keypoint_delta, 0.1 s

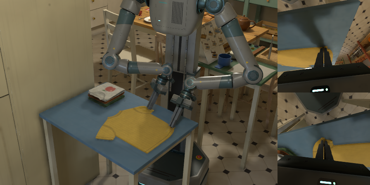R 75 1159 1888, -38 91 -17, 42 0 -91, 4. L 197 1159 1694, -42 76 -49, 75 0 -66, 4. Base. Camera 1977, 0 49 87, 100 -1 0

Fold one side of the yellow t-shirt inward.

R496496499506503498502503506 L499497497506505502499505508 B500500500
